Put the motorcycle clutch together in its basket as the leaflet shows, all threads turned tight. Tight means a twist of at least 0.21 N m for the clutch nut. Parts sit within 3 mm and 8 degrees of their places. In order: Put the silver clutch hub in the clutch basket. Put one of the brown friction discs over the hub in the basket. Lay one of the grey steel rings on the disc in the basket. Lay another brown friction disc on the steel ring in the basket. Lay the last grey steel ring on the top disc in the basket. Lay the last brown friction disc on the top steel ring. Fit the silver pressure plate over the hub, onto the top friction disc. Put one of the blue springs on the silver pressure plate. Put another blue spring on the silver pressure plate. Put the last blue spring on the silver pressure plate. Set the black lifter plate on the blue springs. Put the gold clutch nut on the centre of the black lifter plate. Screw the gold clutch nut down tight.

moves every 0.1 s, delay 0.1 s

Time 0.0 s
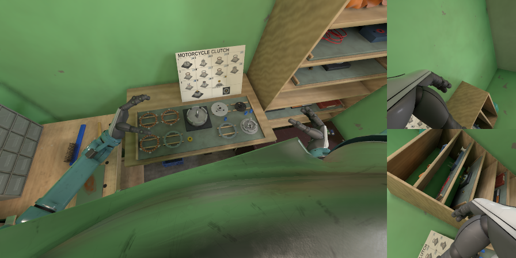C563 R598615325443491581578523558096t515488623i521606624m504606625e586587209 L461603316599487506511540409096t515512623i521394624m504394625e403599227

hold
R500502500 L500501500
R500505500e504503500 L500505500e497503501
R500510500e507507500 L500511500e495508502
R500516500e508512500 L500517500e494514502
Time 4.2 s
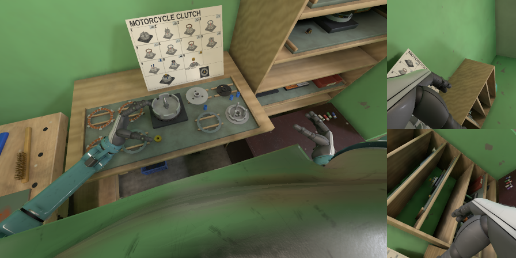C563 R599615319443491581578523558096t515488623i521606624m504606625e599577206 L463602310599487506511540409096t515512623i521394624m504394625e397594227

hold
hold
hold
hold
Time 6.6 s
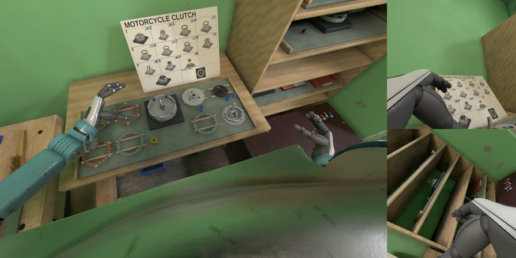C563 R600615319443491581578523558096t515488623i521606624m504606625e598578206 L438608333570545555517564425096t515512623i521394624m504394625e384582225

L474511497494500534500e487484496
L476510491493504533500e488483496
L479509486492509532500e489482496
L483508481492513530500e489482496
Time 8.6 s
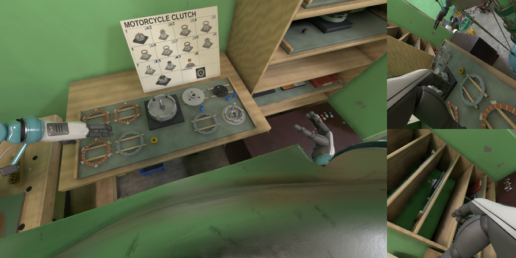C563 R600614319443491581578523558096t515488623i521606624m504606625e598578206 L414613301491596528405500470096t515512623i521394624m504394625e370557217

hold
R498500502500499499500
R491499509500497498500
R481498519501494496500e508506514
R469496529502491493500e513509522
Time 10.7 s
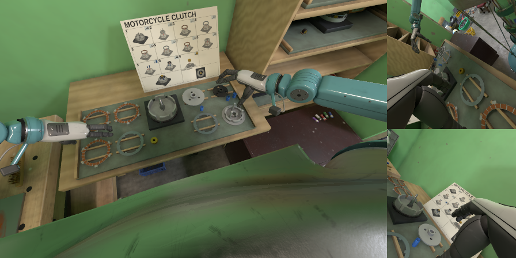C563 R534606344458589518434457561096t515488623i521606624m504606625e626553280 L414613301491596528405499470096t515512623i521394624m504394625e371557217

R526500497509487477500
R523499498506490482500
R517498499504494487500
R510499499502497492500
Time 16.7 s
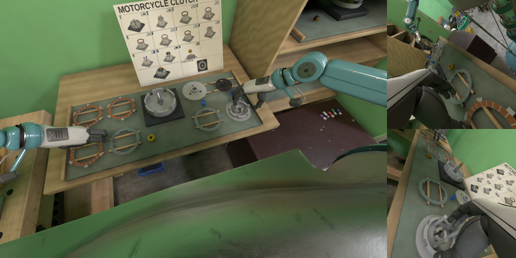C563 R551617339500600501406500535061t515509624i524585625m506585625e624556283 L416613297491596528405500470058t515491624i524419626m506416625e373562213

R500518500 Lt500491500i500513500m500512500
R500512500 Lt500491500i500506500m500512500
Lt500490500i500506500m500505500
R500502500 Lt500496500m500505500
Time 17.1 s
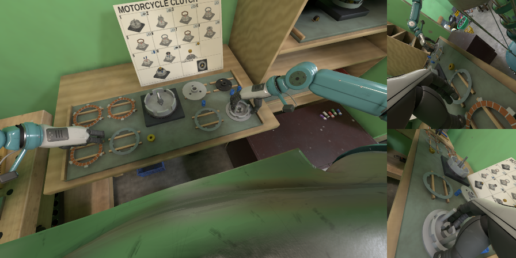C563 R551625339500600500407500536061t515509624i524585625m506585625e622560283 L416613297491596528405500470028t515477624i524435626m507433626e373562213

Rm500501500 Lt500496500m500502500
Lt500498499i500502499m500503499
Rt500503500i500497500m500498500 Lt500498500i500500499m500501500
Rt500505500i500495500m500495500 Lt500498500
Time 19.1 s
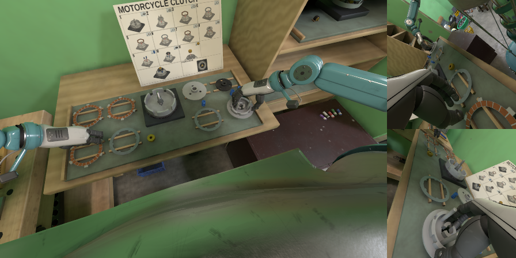C563 R551620339501600500407500536051t515514624i525581626m506580625e623557283 L416613297491596528405500470017t516469624i524437625m507437626e373562213

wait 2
R488495501
R475490501500499500500
R463486502500498500500
R456483503500497501500
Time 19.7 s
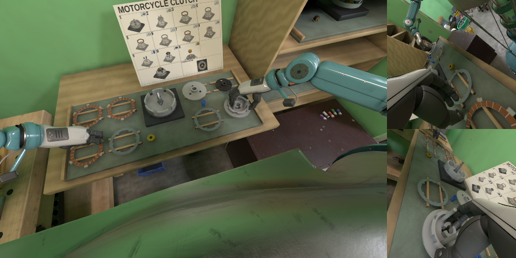C563 R546618339500600500406500535051t515514624i525581626m506580625e621561285 L416613297491596528405500470017t516469624i524437625m507437626e372562213

R452481503
R451480502500498500500
R451480502500498500500
R451480503500497501500
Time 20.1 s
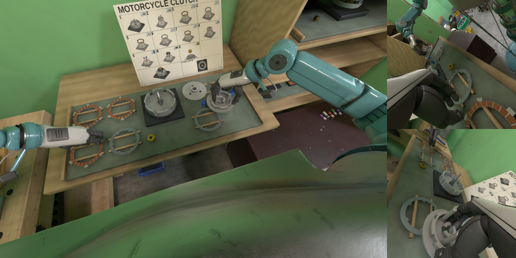C563 R527611340500600500405500532051t515514624i525581626m506580625e609572295 L416613297491596528405499470017t516469624i524437625m507437626e372562213

R452481503500497501500
R451481503
R451482503500498500500
R450485503500497500500
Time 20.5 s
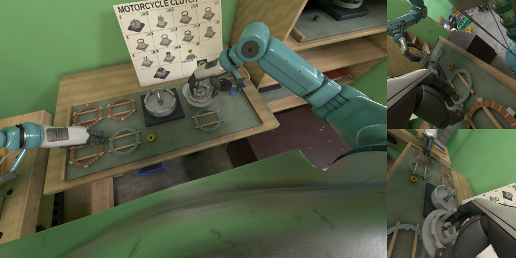C563 R507603342500600499404500529051t515514624i525581626m506580625e591577306 L416613297491596528405499470017t516469624i524437625m507437626e373562213

R449489502500497501500
R449493502500498501500
R451497502500498501500
R455499503500498501500
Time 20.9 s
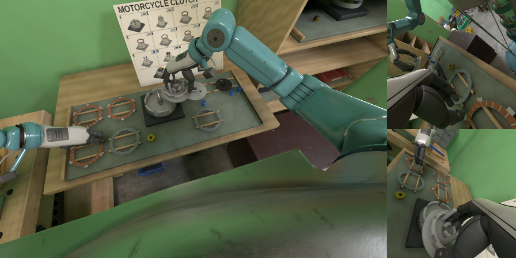C563 R488598342500600499403500525051t515514624i525581626m506580625e571577314 L416613297491596528405499470017t516469624i524437625m507437626e373562213

R466502502500498501500
R478504501
R490503500
hold
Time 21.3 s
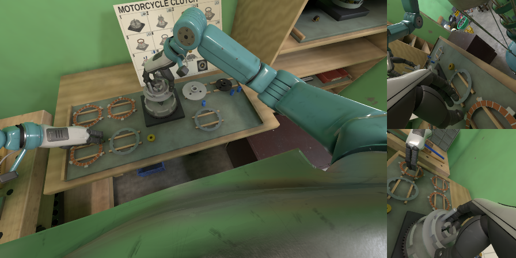C563 R471599343500600498403500523051t515514624i525581626m506580625e558576317 L416614297491596528405500470017t516469624i524437625m507437626e373562213

R500500500
hold
hold
R501509500 L499506501495500497500
R501517500 L498512502491501494500
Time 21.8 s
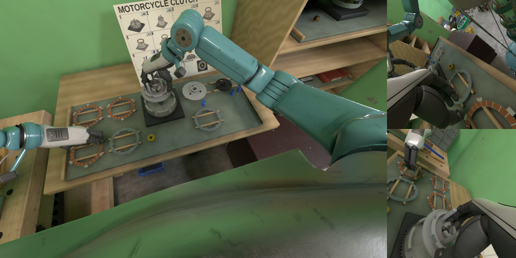C563 R470599343499600499403499523051t515514624i525581626m506580625e557576316 L416613297491596528405500470017t516469624i524437625m507437626e373562213

R500520501 L498516503488501491500
R500517501 L498516503488501491500
R500517500 L498517502488501491500
R500516500 L499516502489501492500
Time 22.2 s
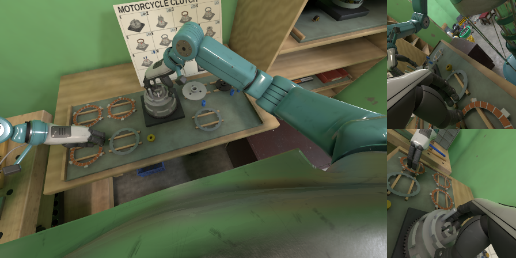C563 R470606344499600499403499523051t515514624i525581626m506580625e558579314 L415619298500599515404505471017t516469624i524437625m507437626e375568219

R500516499 L499515501493500495500
R500515499 L500513500
R500510500 L500508499
hold
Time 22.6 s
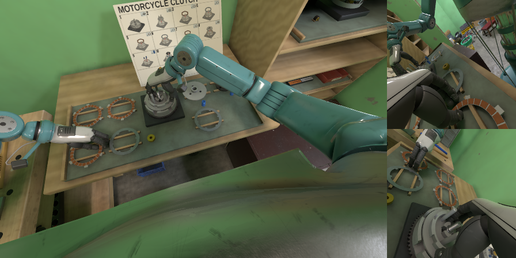C563 R470613343499600499403499523051t515514624i525581626m506580625e558581312 L415626298510599503405510471017t516469624i524437625m507437626e378572223

R500500500
L500502500
Lt499501500
Rt501511499i499494499m500495499 Lt499496500i500504500m500506500
R500500501500499499500t500499500i500499500m500499500
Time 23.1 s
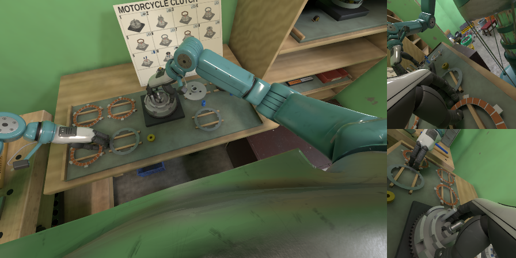C563 R470614343499600499403499523051t515514624i525581626m506580625e558582312 L415626298510599503405510471016t516468624i524437625m507437626e378573223

Ri500501500m500501500 Li500504500
R500499500500500500500t500499500i500502500m500502500 Lt500495500i500504500m500506499
Rt500498500i500502500m500502500 Lt500495500i500504500m500506500
R500500500i500502500m500502500 Lt499500500i500504500m500501500
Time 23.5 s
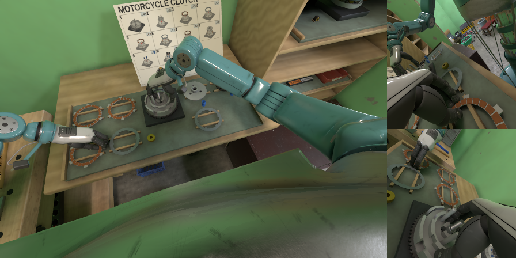C563 R470614344500600499402500522055t515512624i525582626m506581625e558581313 L415626298510600503405510470009t515466624i524441625m507443626e378573223

Rt500497500i500501500m500501500 Lt500500499i500505500
Rt500497500 Lt500493498i499501499m499504498
Rt500496500 Lt501486496i498504498m499508497
Lt502479493i498506497m499511495
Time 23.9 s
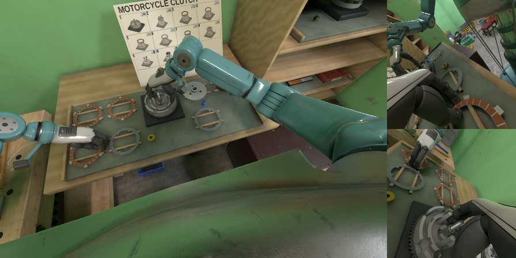C563 R470614344500600499403500522057t515511624i525584626m506583625e558581313 L415626298510599503405510471007t515466625i524445626m507444626e378573223

R501494500t500496500 L500499500t502479493i498508497
R501483500 L501494500
R501471500t500506500i499494500m501495500 L500488500t501481493
R501463499t500512500i499489500m501489500 L500485500
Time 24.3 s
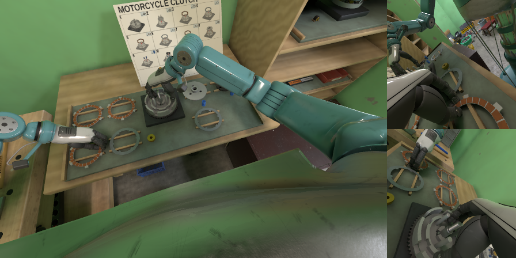C563 R470611343500600499403500522061t515508624i525584626m506583625e558580313 L415625298510599503405510471004t516464624i523444625m506445626e378572223

R507468496502497500500t500512500i499488500m500488500 L500487500
R517482490504493501500t500511500i500488500m500488500
R527498485506489502500t500510500i500494500m500495500
R531510482507486503500t500509500i500494500m500495500
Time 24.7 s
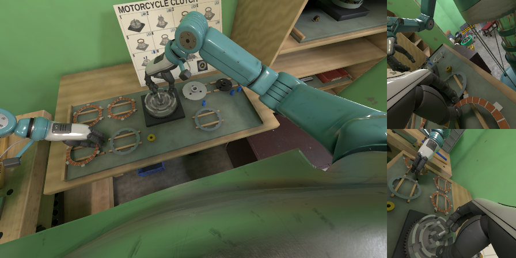C563 R474599342499600502402499518036t515520625i524571626m506571625e561577316 L415621298510599503405510471004t516464624i523444625m506445626e377571223

R533518481508484503500t500501500m500498500
R536523479509483504500t500506498i499493499m500494499
R538525478509483504500t500501500i500498500m500499500
R539526478509484503500t500508498i500497499m500497499
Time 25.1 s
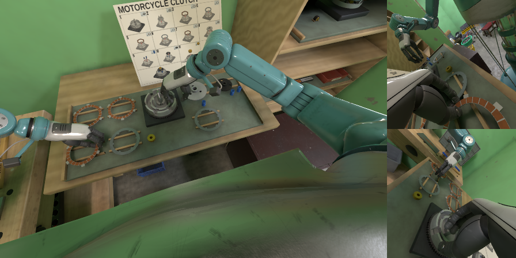C563 R487605334492599513400493495024t515527624i524565626m506566625e579581309 L415621298510599503405510471004t516464624i523444625m506445626e377571223

R535524480508485503500t500499500i501502500m500501500
R530521483507487502500t500499500
R521514488505491502500m500501501
R510507495502495501500 Lt500482493
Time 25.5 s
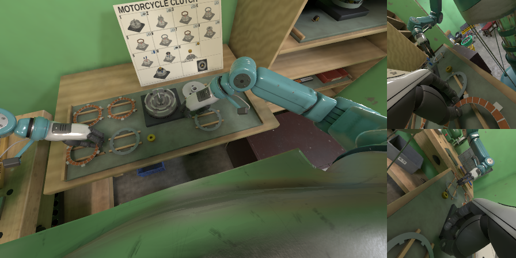C563 R502615326484596522404490473020t516530624i524564625m506565625e597580299 L415621298510599503405510471004t516464624i523444625m506445626e377571223

hold
hold
hold
R499506501493499497500 L510495509500498500500
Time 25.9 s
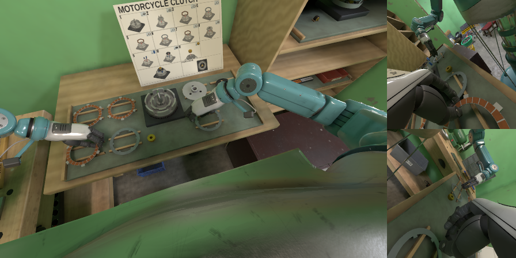C563 R504617325482595524406490469021t515529624i524565625m506565626e600579297 L415621298510599503405510470004t516464624i523444625m506445626e377571223

R499512502487497494500 L520489518500496501500
R498514503483496492500 L530485528500494501500
R499514503484496493500 L536482533500492501500
R499514502489498495500 L539480535500491500500
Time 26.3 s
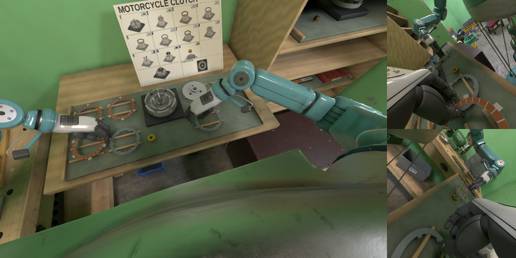C563 R504621325488599508406492467021t515529624i524565625m506565626e595580301 L422617305509600503407509466004t516464624i523444625m506445626e379573229

R500515501495499497500 L539479535500491500500t499482493i499508497
R500510500 L539480535500491500500
L539480535500491501500
L539480535500492501500
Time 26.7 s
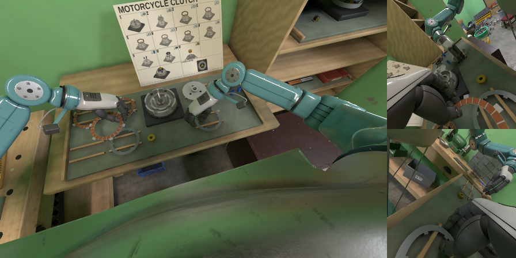C563 R504626325493600497406493465021t516529624i524565625m506565626e590582303 L438609320508600504412509454004t515464624i524444625m506445626e386575245

Rt499500501 L539480535500491500500
L540484536500491500500
L541488536500491500500
L541493537501491501500
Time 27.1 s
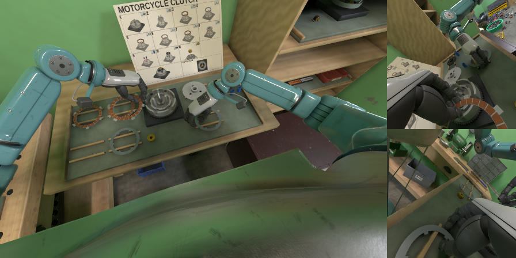C563 R504626325493600498406493465021t515529624i524565625m506565626e590582303 L455601335506600504418507443004t515464624i524445625m506445626e397574262

Rt499500500 L540497537501491501500
L535501532501492500500
L527504525501494500500
R500501500 L515516514500496500500
